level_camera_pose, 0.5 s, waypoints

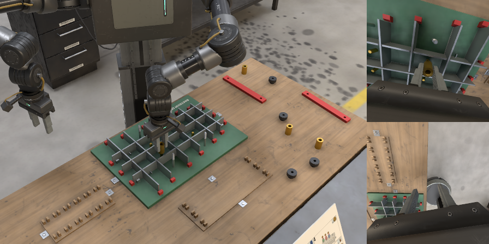R -450 920 979, 0 100 0, -84 0 55, 50. L -73 1053 1019, 0 100 0, -74 0 -67, 23. Base. Camera 1124, 0 68 74, 100 -1 0
R387730495500600500416500555050 L482763505500600500426500433023 B500500500

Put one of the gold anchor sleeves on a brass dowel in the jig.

L482770505500600500426500433000
